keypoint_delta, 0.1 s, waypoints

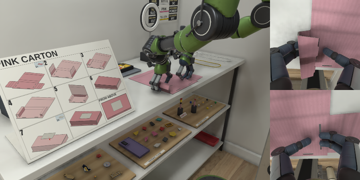R 265 430 1113, -3 100 -2, 70 4 72, 18, tips 0 -17 126, 12 17 128, -12 18 128. L 129 429 986, 1 100 2, 69 -2 72, 41, tips 0 28 128, 12 -30 131, -12 -30 131. Base. Camera 429, 0 40 92, 100 0 0

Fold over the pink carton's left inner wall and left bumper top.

R502494499495499491508500504t500495503i500505503m500504502 L500513499504500503492499490t500508507i500500500m500500500 B499500500
